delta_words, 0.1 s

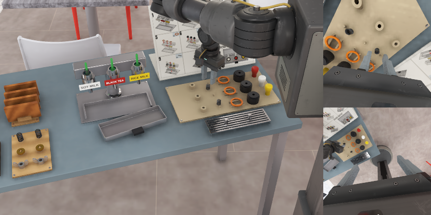R 474 683 1296, 0 100 0, 100 0 0, 110. L 151 1079 1354, 0 100 0, -70 0 71, 32. Base. Camera 1131, -2 67 74, 100 3 0

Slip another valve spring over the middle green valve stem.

R right 1 L right 1 down 8 away 1 tipaway 0 B500500500
